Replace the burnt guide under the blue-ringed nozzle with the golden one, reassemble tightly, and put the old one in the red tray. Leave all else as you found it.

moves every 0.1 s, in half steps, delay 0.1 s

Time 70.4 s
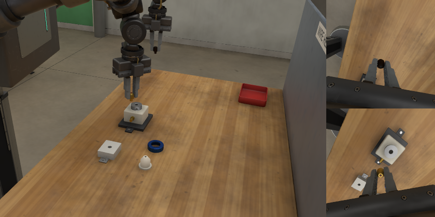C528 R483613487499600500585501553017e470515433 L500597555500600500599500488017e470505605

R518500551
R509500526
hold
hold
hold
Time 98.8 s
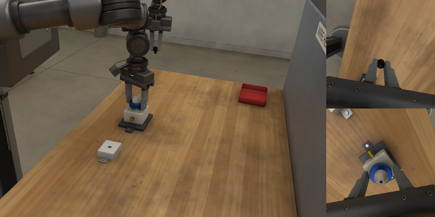C528 R485626493500600500423500564057e476533438 L500597555500600500599500488017e470505605

R500500500500414500500e494476509
R500498500500390500500
R500498500500386500500
R500498500500386500500
R500500500500384500500e492472513
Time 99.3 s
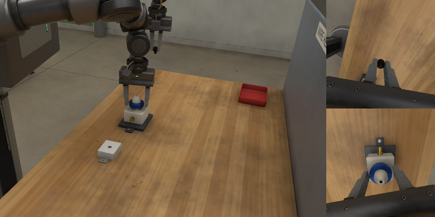C528 R485626493500600500400500490057e474527440 L500597555500600500599500488017e470505605

R500500500500386500500
R500500500500386500500
R500500500500386500500e491474514
R500498500500384500500
R500498500500386500500
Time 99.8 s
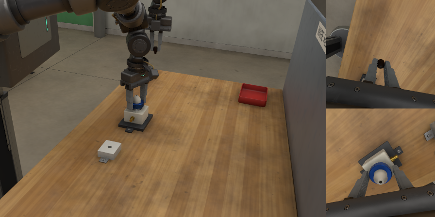C528 R485626493500600500455500411057e472521444 L500597555500600500599500488017e470505605

R497500500500386500500
R499500498502384499500e496490505
R500500500502384499500
R500500500501386502500e498498501
R500500500500386500500e498498501
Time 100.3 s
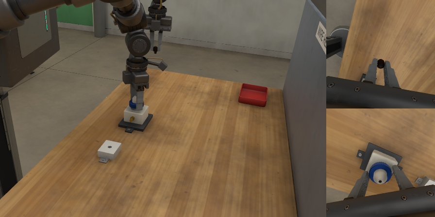C528 R485626493500600500551500414057e471517446 L500597555500600500599500488017e470505605

R500500500500384500500e502504496
R500498500500384500500e502502499
R500500500500386500500e502504499
R499500498500386500500e500500500
R499500498500386500500
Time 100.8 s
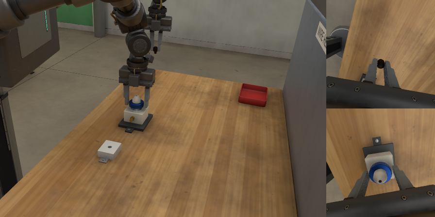C528 R485626493500600500600500497057e471518446 L500597555500600500599500488017e470505605

R500500500500386500500e500500500
R500500500500386500500
R500500500500394500500e504508495
R500498500500428500500
hold
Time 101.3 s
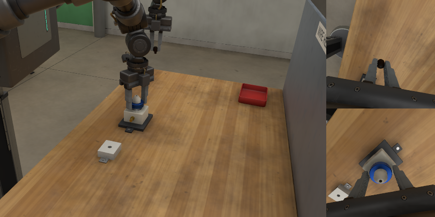C528 R485626493500600500560500580057e471518445 L500597555500600500599500488017e470505605

hold
R499500498500500500460
R499500498500500500460
R500500500500500500460
R499500498500500500460
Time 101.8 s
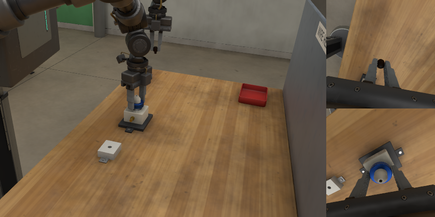C528 R485626493500600500555500584048e471518445 L500597555500600500599500488017e470505605

R499500498500508500490
R499500498498546501490
R499500498500586500490
R499500498500610500500
R499500498500614500500
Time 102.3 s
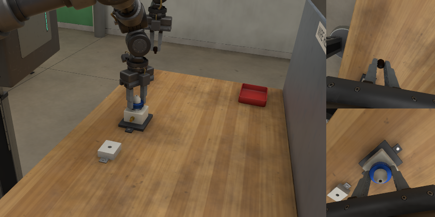C528 R485626493500600500582500557047e472521443 L500597555500600500599500488017e470505605

R500500500500616500500
R500500500500616500500
R500500500500614500500
R500500500500614500500
R500500500500616500500e506522491
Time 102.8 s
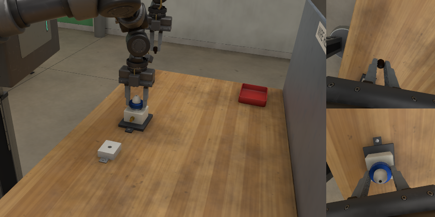C528 R485626493500600500592500461047e475528440 L500597555500600500599500488017e470505605

R500500500500616500500
R500500500500614500500
R500500500500616500500
R502500499500614500500e502508499
R502500499500616500500e500498503
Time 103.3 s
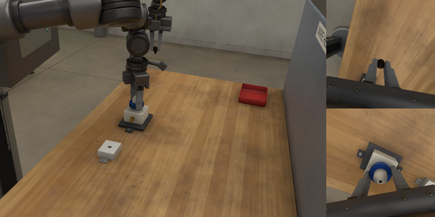C528 R485626493500600500516500401047e476533438 L500597555500600500599500488017e470505605

R502500499500614500500e499494498
R502500499500616500500e498494501
R500500497500616500500
R500500497500614500500e500500500
R500500497500614500500e500498503
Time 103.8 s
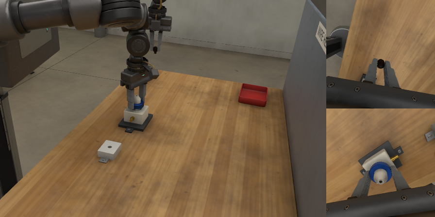C528 R485626493500600500425500434047e476533438 L500597555500600500599500488017e470505605

R500500497500614500500
R500500497500616500500e498494501
R500500497500616500500
R500500497500614500500e500502500
R500500497500608500500e500498503
